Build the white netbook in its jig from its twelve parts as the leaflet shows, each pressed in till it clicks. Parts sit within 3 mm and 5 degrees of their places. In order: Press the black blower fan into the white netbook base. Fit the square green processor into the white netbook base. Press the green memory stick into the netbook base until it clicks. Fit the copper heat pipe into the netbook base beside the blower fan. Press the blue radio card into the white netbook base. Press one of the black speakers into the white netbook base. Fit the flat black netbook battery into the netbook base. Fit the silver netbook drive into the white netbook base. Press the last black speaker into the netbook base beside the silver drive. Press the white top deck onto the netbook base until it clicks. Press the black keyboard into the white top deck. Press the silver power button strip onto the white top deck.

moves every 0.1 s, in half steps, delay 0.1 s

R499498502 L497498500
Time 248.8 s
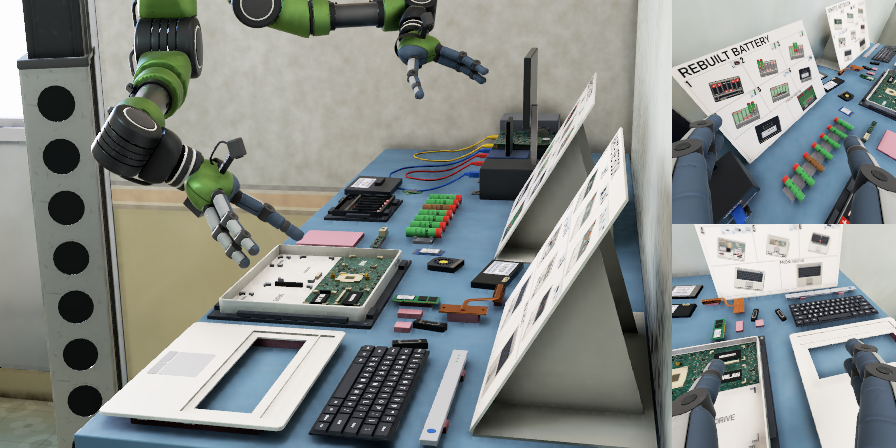C515 R474594582571561465461492408126t500425646i512574647m488574647e430535668 L552563751548552430413517453126t500575645i512426647m488426647e455523787

hold
R497496500e500512503 L497496500e500510500
Re500522506 Le500522500
Re501536508 Le500536500
R499498502e499540510 L497498503e500540500
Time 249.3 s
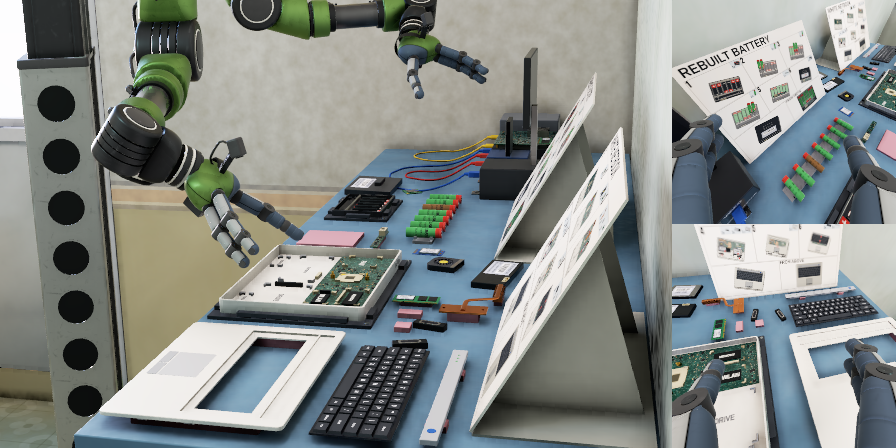C515 R474594582571561465461492408126t500425646i512574647m488574647e430538669 L552563751548552430413517453126t500575645i512426647m488426647e455526787

Re499542510 Le500540500
R499500502e499536507 L499500502e502536501
Re500526506 Le502526501
hold
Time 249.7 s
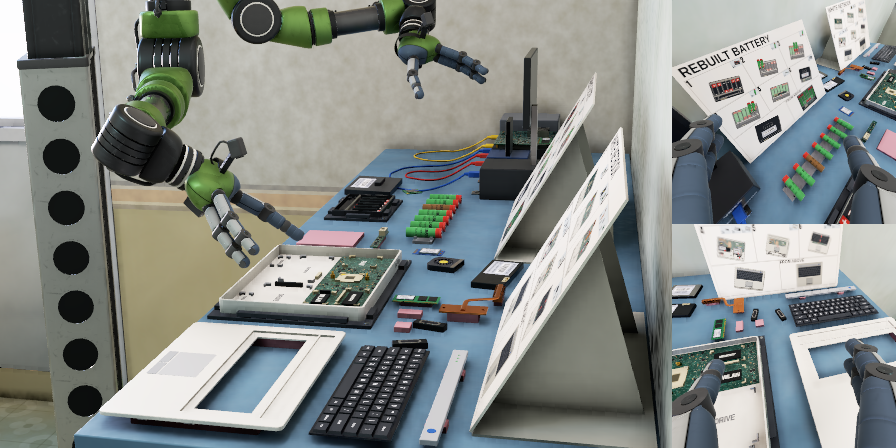C515 R474594582571561465461492408126t500425646i512574647m488574647e430544671 L552563751548552430413517453126t500575645i512426647m488426647e455532787

hold
hold
hold
R512500510491490514500t500505500i500495500m500495500 L489504517518500491500t500495500i500505500m500505500
R527502520483478530500t500512500i500488500m500488500 L477508533538500485500t500488500i500512500m500512500
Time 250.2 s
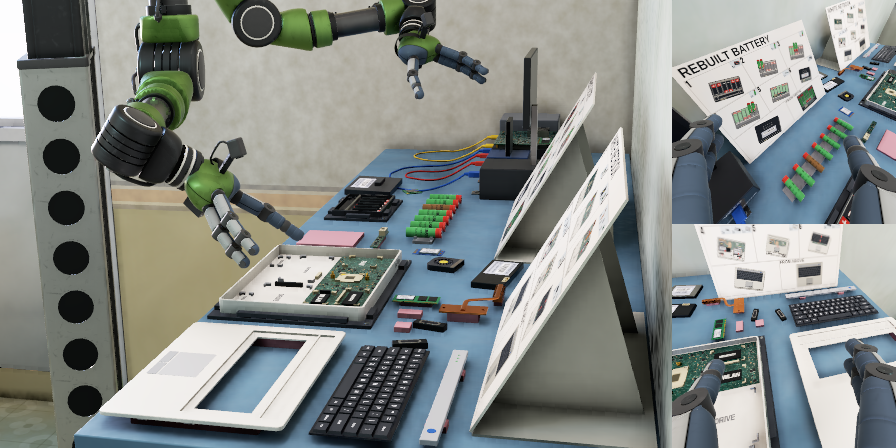C515 R474594582571561465462491408126t500426646i512573647m488573647e430545671 L552563752548553430413518454126t500574646i512427647m488427647e455533787

R548506536472464552500 L465514551563500475500t500488500i500512500m500512500
R562508547464454564500t500511499i500490499m500490499 L455518566581500469500t500489500i500511500m500511500
R574508555458444572500t500511499i500489499m500489499 L443524577593504464500t500489500i500511500m500511500
R580510560454438571500t500511500i500489500m500489500 L428530586601508467500t500489500i500511500m500511500
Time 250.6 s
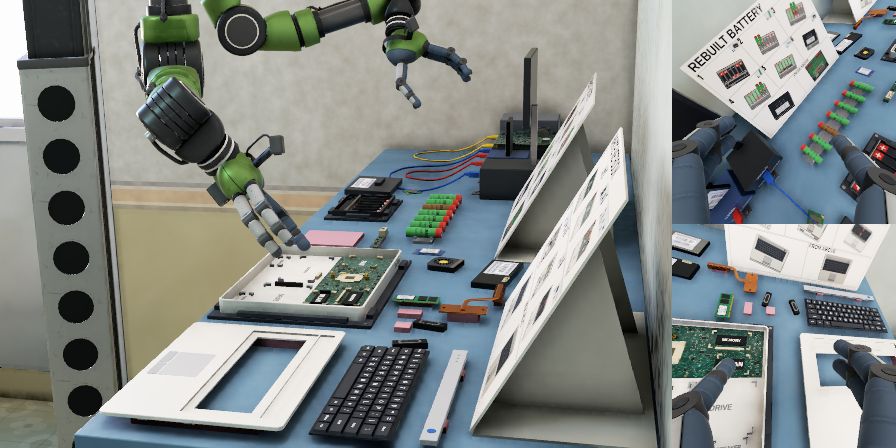C515 R484596589556576467492466406100t500441645i512558647m488558647e429545674 L546566762558568455419549468101t500560646i512442647m488442647e444538784

R585510564450432568500t500512500i500488500m500488500 L410538594602516476500t500489500i500511500m500511500
R585514569451426561500t500513500i500487500m500487500 L398544600601520486500t500489500i500511500m500511500
R589514575450418550500t500512500i500488500m500488500 L394546604593528495500t500489500i500511500m500511500
R589516580455412538500t500512500i500488500m500488500 L399544608584532503500t500489500i500511500m500511500
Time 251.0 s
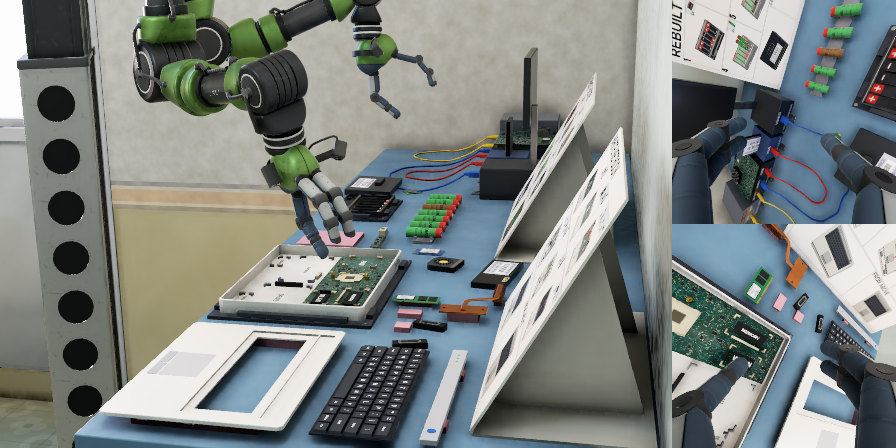C515 R498598600540584464543448427071t500456645i512543646m488543646e428545674 L531574778564576490424565510074t500546646i512455647m488455647e426543781

R590516586459404531500t500512500i500488500m500488500 L400542609572536511500t500491499
R587514589464400527500t500505500i500496500m500496500 L403542609562538516500t500498500i500502500m500502500
R586512591468398528500t500517496i500487498m500487498 L400544607556540521500t500491499i500507499m500507499
R583512591473400529500t500502500i500499500m500499500 L398544605554542522500t500501500i500501500m500501500
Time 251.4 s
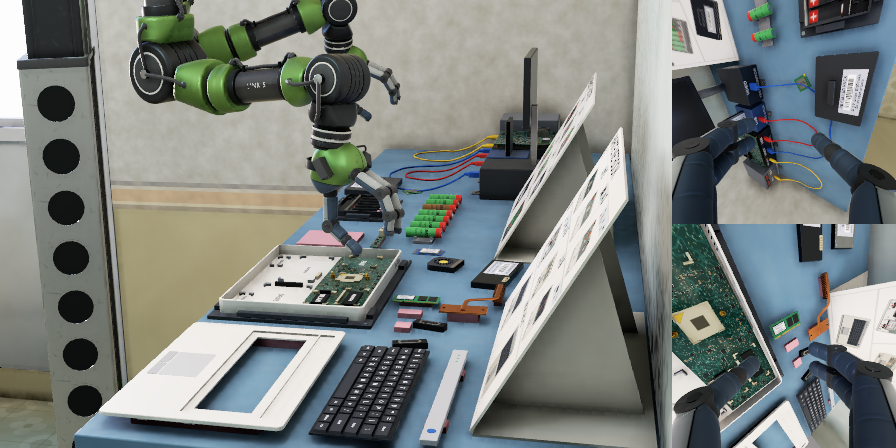C515 R513601614545584469581448475049t500467645i512533646m488533646e429545672 L515580797558581507427548548059t500538646i512462647m488462647e411545781

R580512588477400533500t500516496i500487498m500487498 L397544604553542524500t500501500
R577512588482400537500t500496502i500501501m500501501 L397542601552540523500
R571512586485400542500 L404540592546538520500
R568514584491402548500t500492502 L416536578541532516500
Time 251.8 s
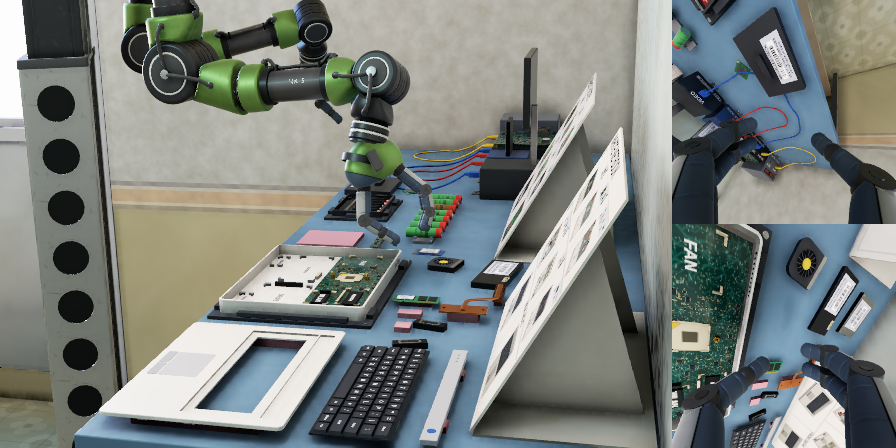C515 R526603629540590483589466531039t500472645i512528646m488528646e437544670 L498587814551584518437522575059t500539646i512463647m488463647e396543779

R565516581496404551500 L435528558531526513500
R562518578499408554500 L454520539522518508500
R556522570500416552500i500501500m500501500 L472512524513510506500
R547526563500428547500 L484506513
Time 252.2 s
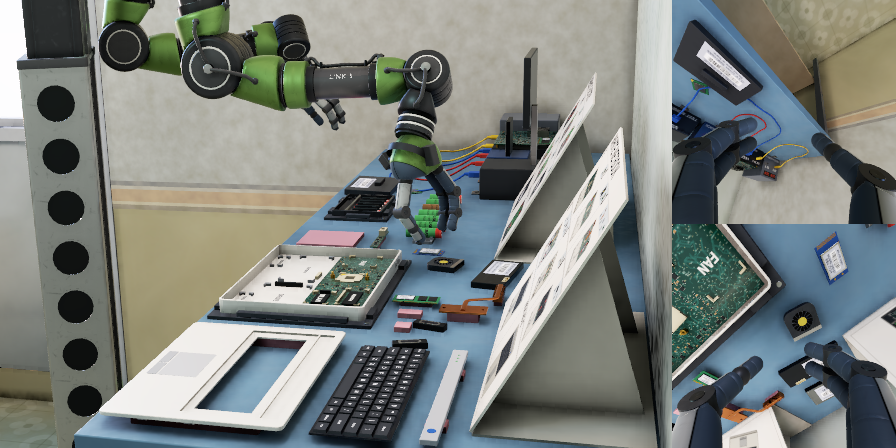C515 R536607643516599497566491574045t500468645i512530647m488530647e454541669 L490591822548584524446506584059t500539646i512463647m488463647e387542776

R534530544500448534500 L491504508504502501500
R518530528500468521500
R507524514502484510500 L496500502
R500516506
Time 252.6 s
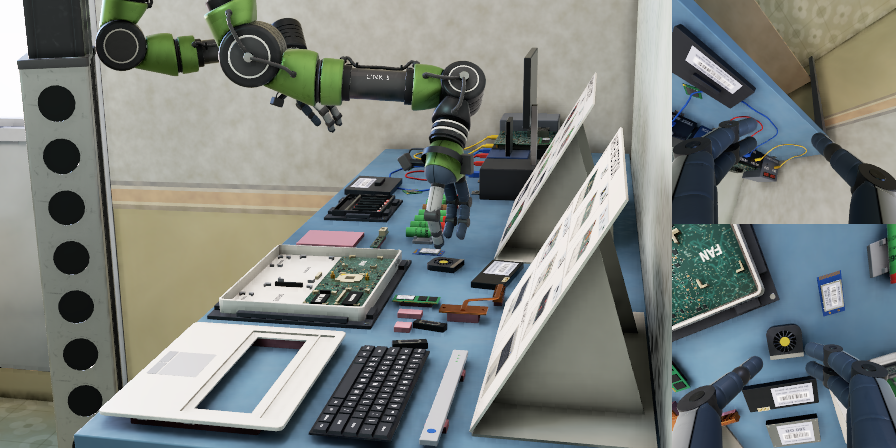C515 R541612649500600499547500588046t500468645i512531647m488531647e464538670 L489592823548584526447504585059t500539646i512463647m488463647e386541776

hold
hold
hold
hold
hold
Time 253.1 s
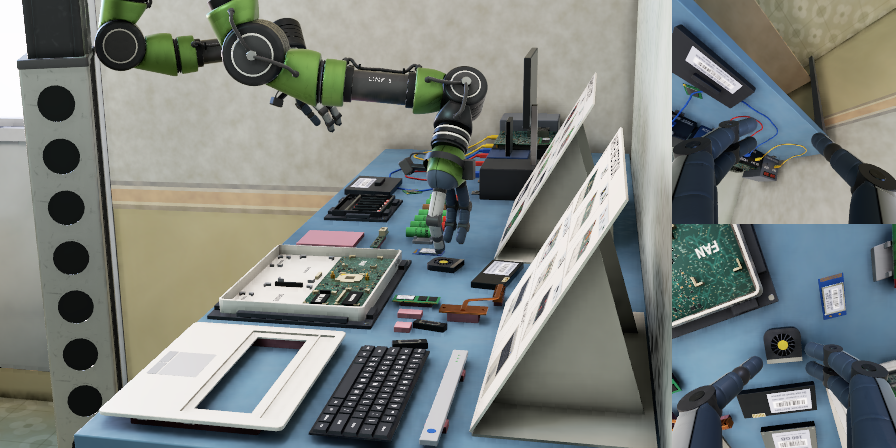C515 R541613649500600500546500589046t500468645i512531647m488531647e465538670 L489591823548584526447504585059t500539646i512463647m488463647e386542776

hold
R496498499 L496498499
hold
hold
R497498500
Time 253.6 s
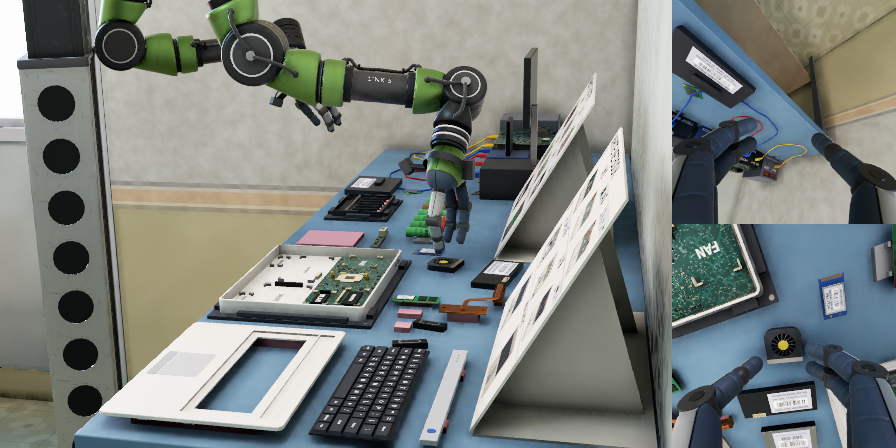C515 R540613649500600500546500589046t500468645i512531647m488531647e464538670 L488591823548584526447504585059t500539646i512463647m488463647e386541776

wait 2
R500512500500498500500
R503524497
R503532497
R501532498498498499500t500504500i500496500m500496500
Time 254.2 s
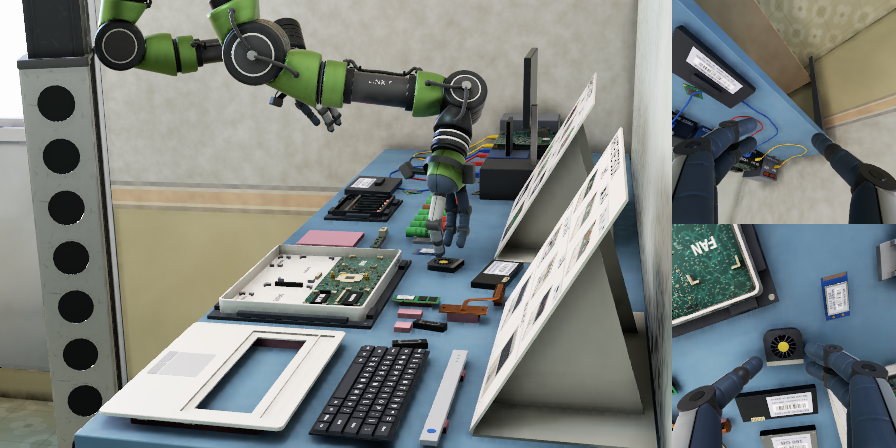C515 R541616648500600500546500589046t500468645i512531647m488531647e466537670 L488591823548584526447504585059t500539646i512463647m488463647e386541776

R500522500t500505500i500495500m500495500
R500512500t500505500i500495500m500495500
Rt500505500i500495500m500495500
R498500499500500500500t500502500i500499500m500499500
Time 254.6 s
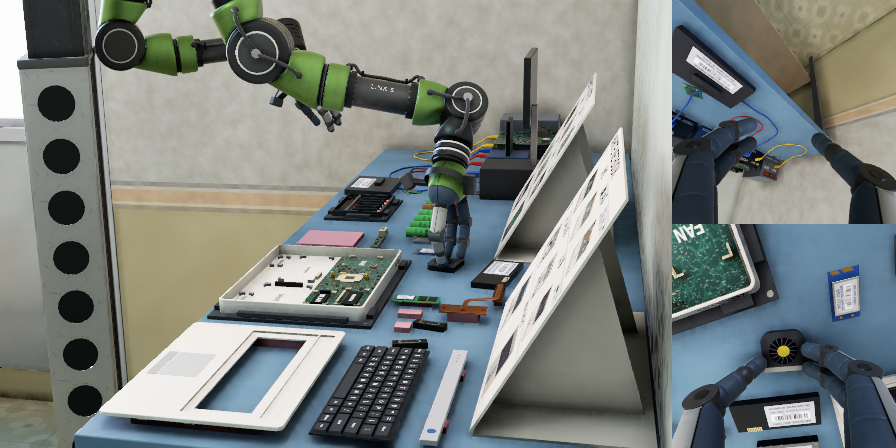C515 R541619648500600499545500589035t500473645i512526647m488526647e467537670 L488591823548584526447504585059t500539646i512463647m488463647e386541776

Rt500507498i500495499m500495499
Rt500512496i500490497m500490497
Rt500516494i500487496m500487496
R499496502
R499480502
R497464500
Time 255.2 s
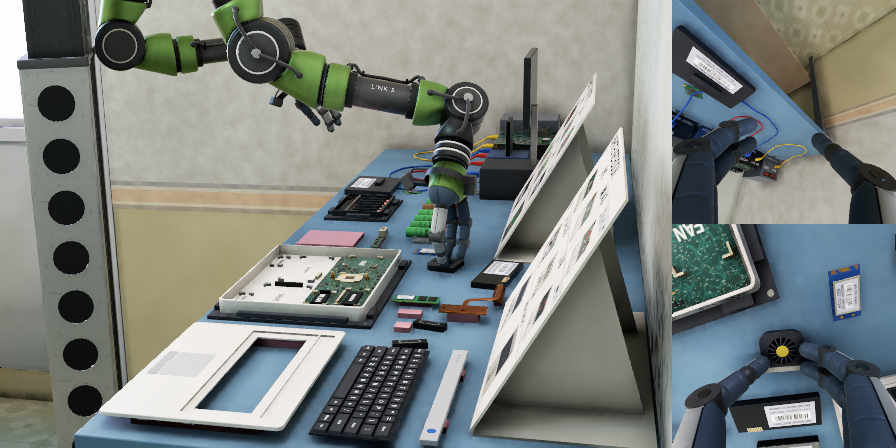C515 R541619648500600500545500589032t500476645i512525646m488525646e467537670 L488591823548584526447504585059t500539646i512463647m488463647e386541776

R497458500
R497462500
R497472500
R497482500
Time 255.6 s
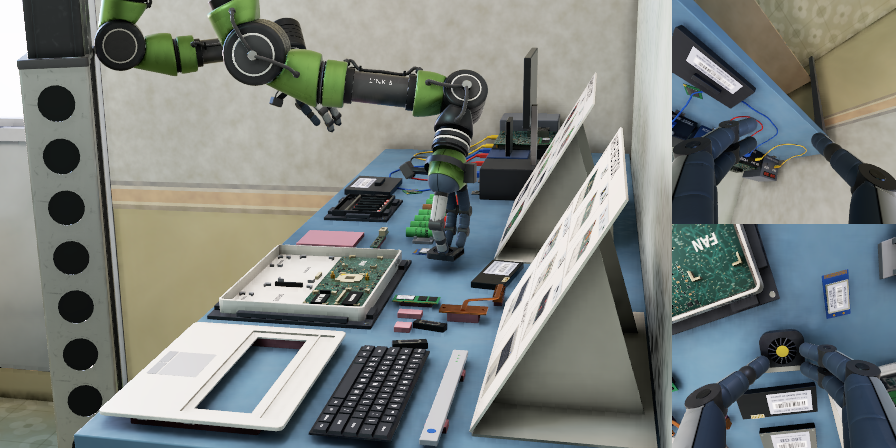C515 R541613648500600499545500589032t500476645i512525646m488525646e465538670 L488591823548584526447504585059t500539646i512463647m488463647e386541776

hold
hold
hold
R484482500500498500500
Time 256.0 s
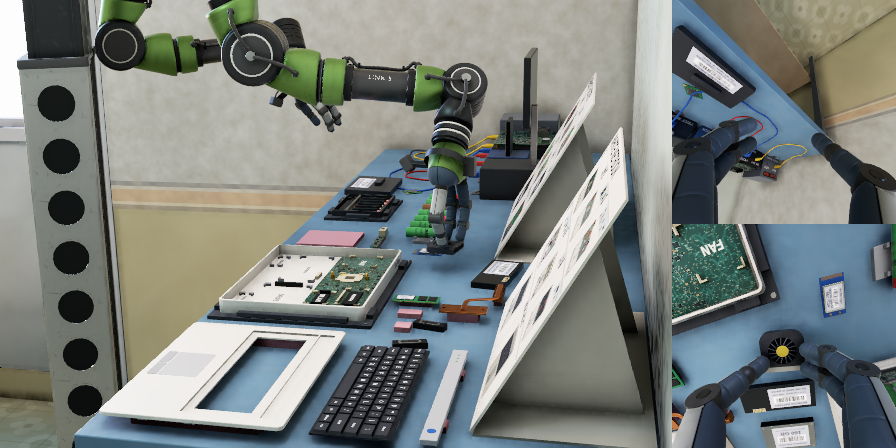C515 R541612648500600499545500589032t500476645i512525646m488525646e464538670 L488591823548584526447504585059t500539646i512463647m488463647e386541776

R466470500500494500500
R430470499500488500500
R399480499500480500500
R375492497500476500500
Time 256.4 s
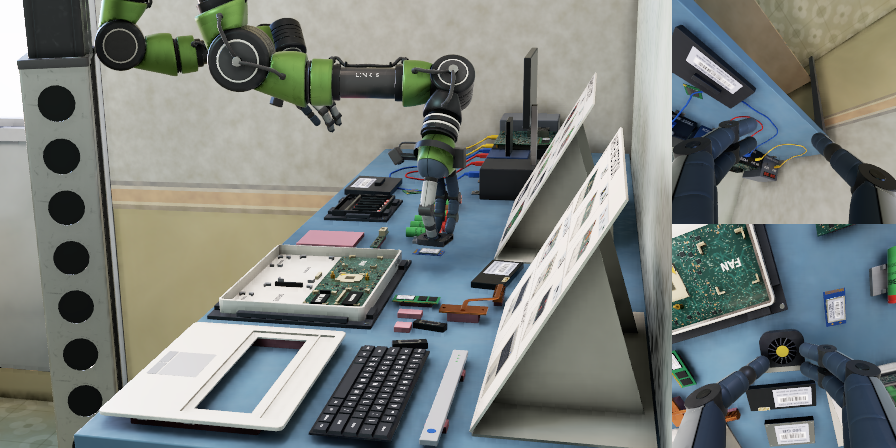C515 R532608648500600500540500592032t500476645i512525646m488525646e453541670 L489591823548584526447504585059t500539646i512463647m488463647e386541776

R369496497500476500500
R382504497500478500500
R403510497500482500500
R434516497500488500500
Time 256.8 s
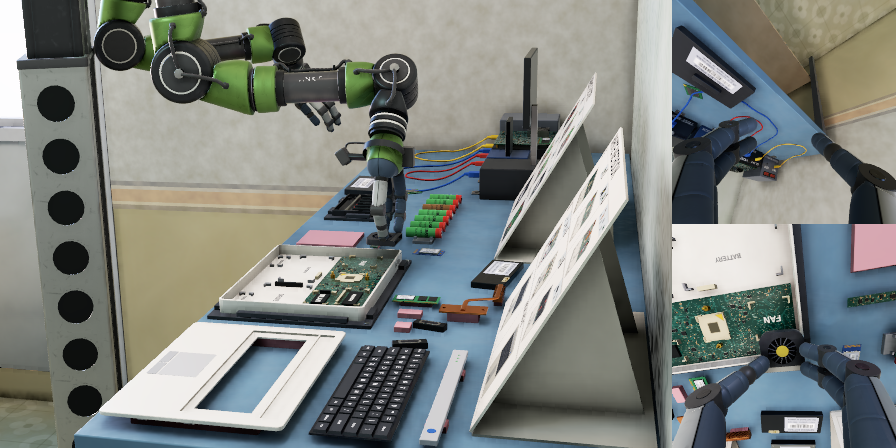C515 R513608648501600500527500596032t500476645i512525646m488525646e432545672 L488591823548584526447505585059t500539646i512463647m488463647e386541776

R462518499500492500500
R482516500
R492514501
hold
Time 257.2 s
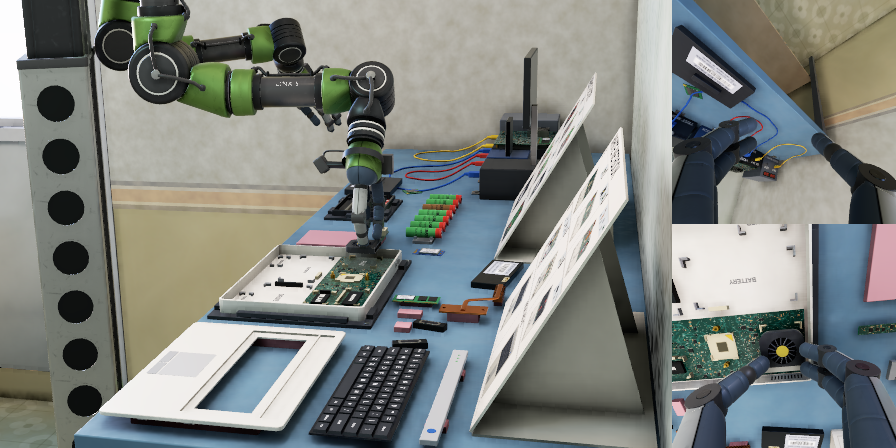C515 R508611648501600500524500597032t500476645i512525646m488525646e426544672 L488591823548584526447504585059t500539646i512463647m488463647e386541776

hold
hold
hold
R498508499
R498516499501500498500
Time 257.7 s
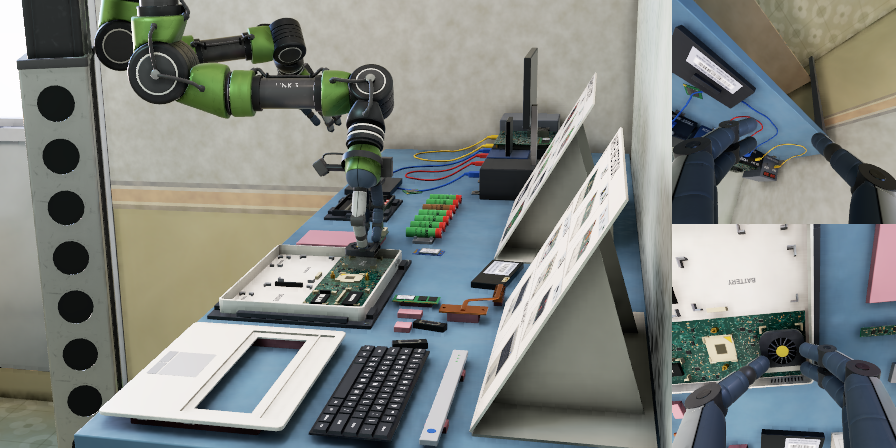C515 R508612648501600500524500597032t500476645i512525646m488525646e426544672 L488591823548584526447504585059t500539646i512463647m488463647e386541776

R498522499
R498522499
R497522500
R497522500
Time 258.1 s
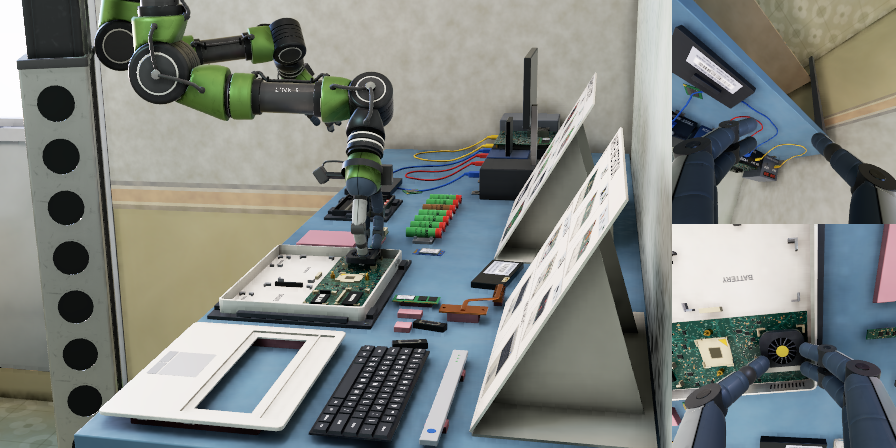C515 R508615647501600500524499597032t500476645i512525646m488525646e427545672 L488591823548584526447504585059t500539646i512463647m488463647e386541776

R499520502
R499524502
R497532500
R497536500
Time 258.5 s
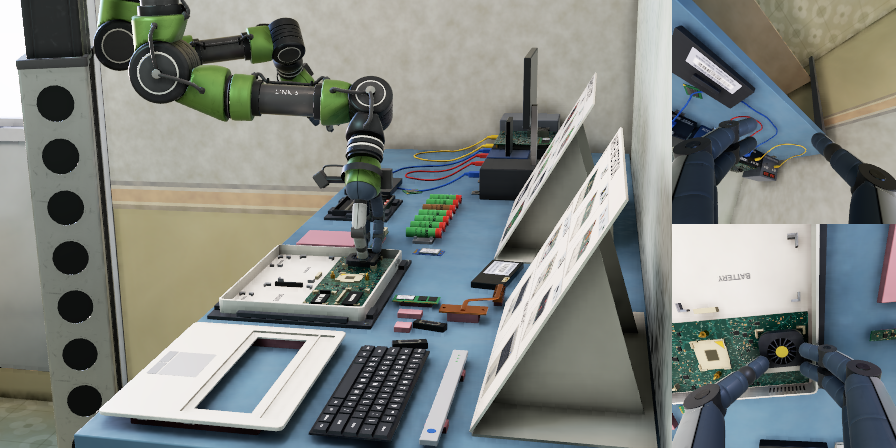C515 R508616648502600500524500597032t500475644i512524646m488524646e427544672 L488591823548584526447505585059t500539646i512463647m488463647e386541776

hold
hold
R497534497
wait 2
R497518497
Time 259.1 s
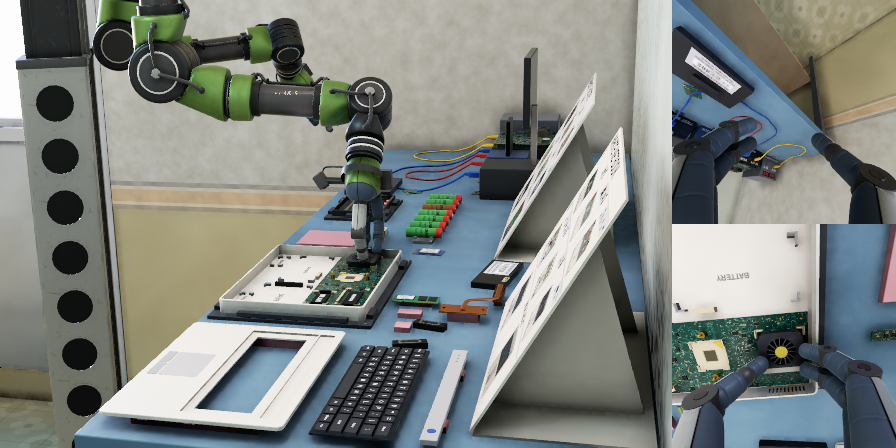C515 R508617648502600500524500597033t500475644i512524645m488524645e428544672 L488591823548584525447505585059t500539646i512463647m488463647e386541776

R496506499t500516496i500488498
R497502497t500511498i500492499m500492499
R497500500t500502500i500499500m500499500
R497494500t500496501i500504501m500504501
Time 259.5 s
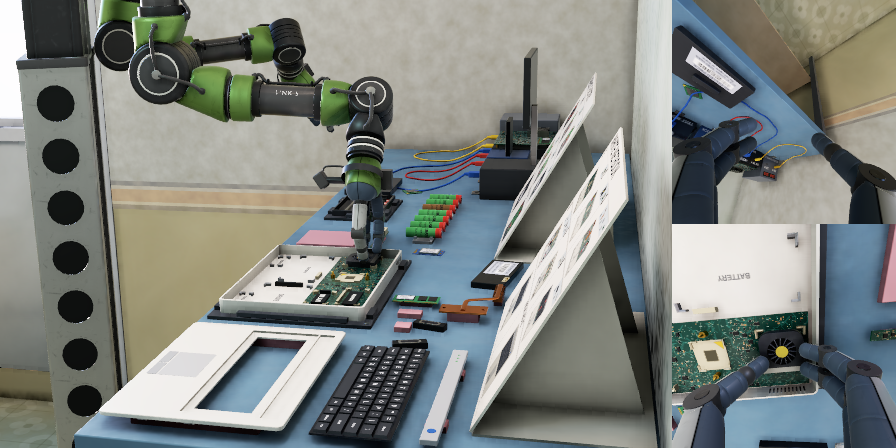C515 R508616647501600501524499597032t500475644i512525646m488525646e427545672 L488591823548584526447504585059t500539646i512463647m488463647e386542776

R497482500t500494501i500505501m500505501
R499460507498498499500t500493501
R503442518498490493500t500497500
R513442556495472481500t500499500i500501500m500501500
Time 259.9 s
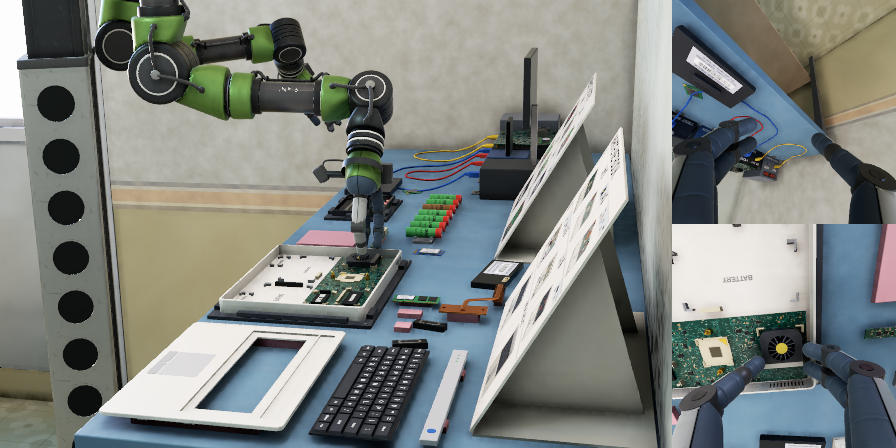C515 R508611648502600500523500597043t500469645i512529647m488529647e426545672 L488591823548584526447504585059t500539646i512463647m488463647e386542776

R522452595493454465500t500504500i500496500m500495500
R531466625490438455500i500495500
R533476641492430451500t500504500
R535482645492428451500i500498500
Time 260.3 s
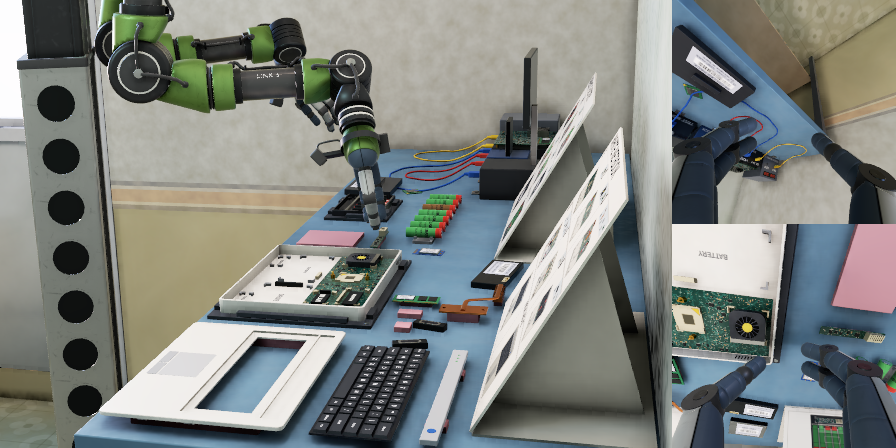C515 R513605666523597498493503600035t500473645i512525647m488525647e414543669 L488591823548584526447504585059t500539646i512463647m488463647e386542776

R535486647492426451500t500507498i500495498m500494498
R533488648490426455500t500502499i500498499m500497499
R530490651491424458500t500507498i500494498m500494498
R524492651490426465500t500498501i500502501m500503501
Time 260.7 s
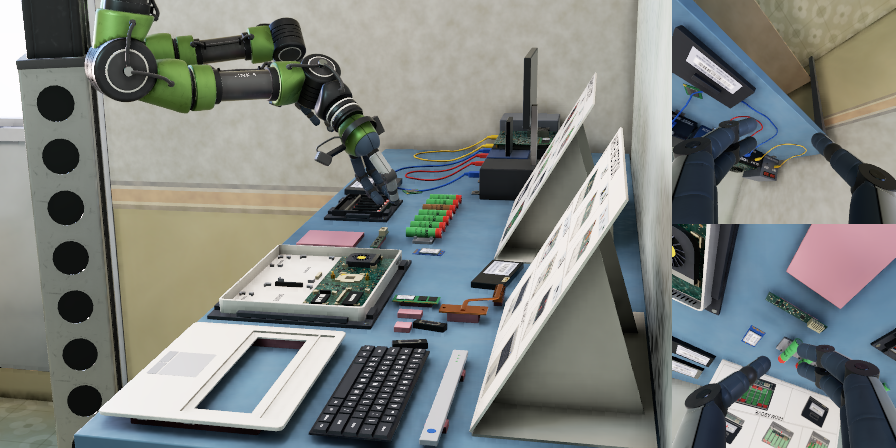C515 R520602690546588507455516588027t500477644i512522645m488521646e411542662 L488591823548584526447504585059t500539646i512463647m488463647e386541776

R522494651487426468500
R519496652485426474500
R516498652482426477500t500498501
R512502654479426482500
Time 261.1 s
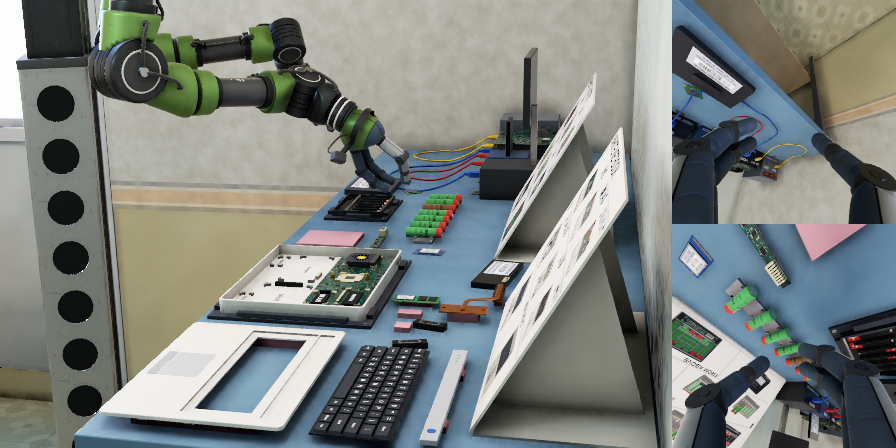C515 R523601715554582521427532561031t500475645i512524646m488524647e416543660 L488591823548584526447504585059t500539646i512463647m488463647e386541776

R510506655473428485500
R509510654466428484500
R509514654460430482500
R506520654454430480500
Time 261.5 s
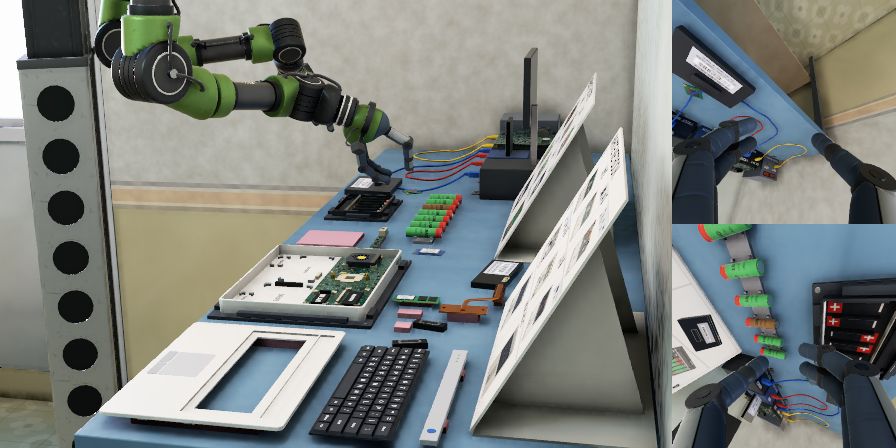C515 R525603741551582528414547521032t500475645i512524646m488524647e425544667 L488591823548584526447504585059t500539646i512463647m488463647e386541776

R505524653449430480500
R503528652444432479500
R501530648441434477500
R500530636444440476500
